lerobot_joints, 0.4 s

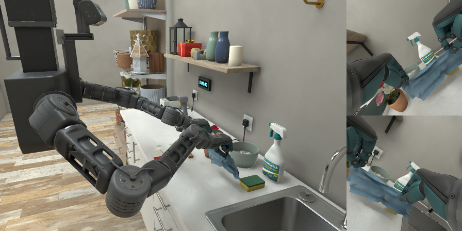R joints 46 53 -54 104 19 -46 54, 667 -241 1083, 46 5 -89, 88 10 46, 0, tips 15 39 125, 16 53 126, 7 45 63, -10 43 56. L joints 72 10 -86 82 10 -68 80, 667 -83 1086, 45 -5 -89, -89 9 -45, 0, tips 15 -38 125, 21 -50 126, 4 -48 126, -13 -47 122. Torso joints 457. Base. Camera 134 -1006 1571, 34 88 -33, 93 -36 0
{"right_j1.pos": 46.4, "right_j2.pos": 53.0, "right_j3.pos": -54.5, "right_j4.pos": 104.2, "right_j5.pos": 18.5, "right_j6.pos": -45.9, "right_j7.pos": 54.5, "right_grip.pos": 0, "right_thumb_x.pos": 15.2, "right_thumb_y.pos": 38.6, "right_thumb_z.pos": 125.2, "right_index_x.pos": 16.3, "right_index_y.pos": 53.1, "right_index_z.pos": 126.0, "right_middle_x.pos": 6.7, "right_middle_y.pos": 45.3, "right_middle_z.pos": 62.5, "right_ring_x.pos": -10.1, "right_ring_y.pos": 42.9, "right_ring_z.pos": 55.5, "left_j1.pos": 71.9, "left_j2.pos": 10.0, "left_j3.pos": -85.9, "left_j4.pos": 82.1, "left_j5.pos": 9.8, "left_j6.pos": -67.5, "left_j7.pos": 80.3, "left_grip.pos": 0, "left_thumb_x.pos": 15.0, "left_thumb_y.pos": -37.9, "left_thumb_z.pos": 125.4, "left_index_x.pos": 20.6, "left_index_y.pos": -50.3, "left_index_z.pos": 125.6, "left_middle_x.pos": 3.9, "left_middle_y.pos": -48.4, "left_middle_z.pos": 125.7, "left_ring_x.pos": -12.7, "left_ring_y.pos": -47.2, "left_ring_z.pos": 121.8, "t1.pos": 457.1, "forward.pos": 0.0, "left.pos": 0.0, "turn_left.pos": 0.0}

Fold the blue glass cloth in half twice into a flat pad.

{"right_j1.pos": 32.3, "right_j2.pos": 55.8, "right_j3.pos": -51.7, "right_j4.pos": 110.1, "right_j5.pos": -3.1, "right_j6.pos": -41.0, "right_j7.pos": 69.6, "right_grip.pos": 0, "right_thumb_x.pos": 17.3, "right_thumb_y.pos": 60.2, "right_thumb_z.pos": 116.7, "right_index_x.pos": 20.3, "right_index_y.pos": 32.5, "right_index_z.pos": 117.2, "right_middle_x.pos": 6.7, "right_middle_y.pos": 45.0, "right_middle_z.pos": 63.1, "right_ring_x.pos": -10.0, "right_ring_y.pos": 42.1, "right_ring_z.pos": 56.0, "left_j1.pos": 65.4, "left_j2.pos": 12.2, "left_j3.pos": -91.3, "left_j4.pos": 88.5, "left_j5.pos": -5.1, "left_j6.pos": -70.9, "left_j7.pos": 90.7, "left_grip.pos": 0, "left_thumb_x.pos": 17.4, "left_thumb_y.pos": -59.9, "left_thumb_z.pos": 116.8, "left_index_x.pos": 19.4, "left_index_y.pos": -37.8, "left_index_z.pos": 120.5, "left_middle_x.pos": 4.6, "left_middle_y.pos": -42.0, "left_middle_z.pos": 122.1, "left_ring_x.pos": -12.7, "left_ring_y.pos": -47.1, "left_ring_z.pos": 121.8, "t1.pos": 456.8, "forward.pos": 0.0, "left.pos": 0.2, "turn_left.pos": 0.0}
